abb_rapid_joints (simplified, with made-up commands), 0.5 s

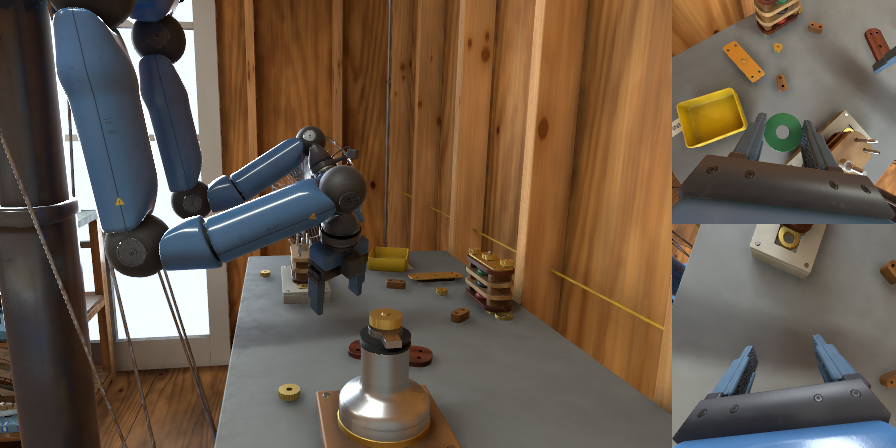R joints 0 0 111 24 -109 68, 428 -129 922, 1 39 -92, 86 46 20, 78. L joints 8 2 120 29 -99 133, 502 167 1002, 38 -43 -82, -76 -65 -1, 48. Torso joints 747. Base. Camera 312 -972 1227, 13 97 -20, 99 -14 0
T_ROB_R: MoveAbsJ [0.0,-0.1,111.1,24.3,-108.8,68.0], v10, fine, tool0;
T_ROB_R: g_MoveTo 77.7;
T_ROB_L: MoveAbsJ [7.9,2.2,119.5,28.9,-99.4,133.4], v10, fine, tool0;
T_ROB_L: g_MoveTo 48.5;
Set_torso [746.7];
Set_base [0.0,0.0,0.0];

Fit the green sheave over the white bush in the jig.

T_ROB_L: MoveAbsJ [3.6,-8.4,135.5,32.1,-106.7,131.8], v300, fine, tool0;
T_ROB_L: g_MoveTo 34.8;
Set_base [-0.1,0.0,0.0];
